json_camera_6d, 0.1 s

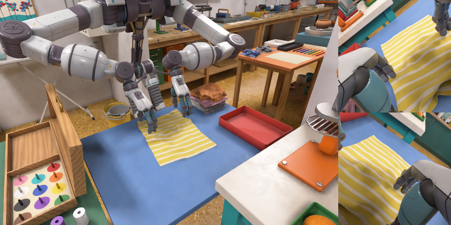R -106 50 974, 5 85 52, 56 40 -72, 91, tips 22 3 154, 30 114 155, 6 116 154. L 58 -18 1073, 4 85 52, -46 -45 77, 85, tips 21 -6 153, 30 -110 155, 6 -112 154. Base. Camera 585, -5 -86 -51
{"right": {"position": [-0.106, 0.050, 0.974], "rotation": [0.825, -0.330, 0.458, 0.562, 0.404, -0.722], "gripper": 0.091, "thumb": [0.022, 0.003, 0.154], "index": [0.030, 0.114, 0.155], "middle": [0.006, 0.116, 0.154]}, "left": {"position": [0.058, -0.018, 1.073], "rotation": [-0.888, 0.272, -0.370, -0.457, -0.445, 0.770], "gripper": 0.085, "thumb": [0.021, -0.006, 0.153], "index": [0.030, -0.110, 0.155], "middle": [0.006, -0.112, 0.154]}, "base": [0.000, 0.000, 0.000]}

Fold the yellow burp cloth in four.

{"right": {"position": [-0.104, 0.051, 0.962], "rotation": [0.833, -0.324, 0.448, 0.551, 0.416, -0.724], "gripper": 0.088, "thumb": [0.022, 0.005, 0.153], "index": [0.030, 0.112, 0.154], "middle": [0.006, 0.113, 0.154]}, "left": {"position": [0.062, -0.017, 1.056], "rotation": [-0.900, 0.261, -0.349, -0.433, -0.452, 0.780], "gripper": 0.072, "thumb": [0.021, -0.012, 0.153], "index": [0.030, -0.107, 0.155], "middle": [0.006, -0.110, 0.154]}, "base": [0.000, 0.000, 0.000]}
